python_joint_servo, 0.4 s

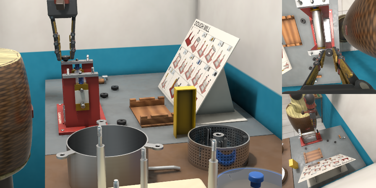R joints -12 -16 38 129 1 29 -69, 325 66 201, 0 1 -100, -99 17 0, 27. Torso joints 262. Camera 126 -1412 523, 28 91 -30, 95 -30 -1
arm.servo_j([-0.210, -0.283, 0.664, 2.251, 0.014, 0.502, -1.208])
arm.gripper.move(0.027)
torso.move(0.262)

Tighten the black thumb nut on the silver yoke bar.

arm.servo_j([-0.206, -0.277, 0.656, 2.253, 0.022, 0.504, -0.309])
arm.gripper.move(0.020)
